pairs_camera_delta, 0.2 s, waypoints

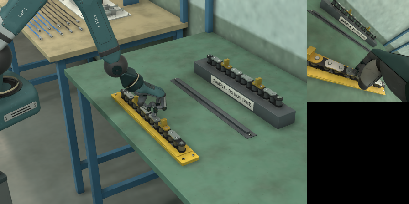R 3 41 1706, 6 86 50, 98 -14 13, 0, tips 21 44 80, 17 46 124, 6 43 74. Base. Camera 950, -5 -86 -50

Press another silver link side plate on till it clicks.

position x=-1 y=-14 z=-11 rotation rx=+0.0 ry=-0.3 rz=+0.1 thumb thumb_x=+0 thumb_y=+0 thumb_z=+0 index index_x=+0 index_y=+3 index_z=+1 middle middle_x=+0 middle_y=+0 middle_z=+1 | base forward=+0 left=+0 turn_left=+0.0
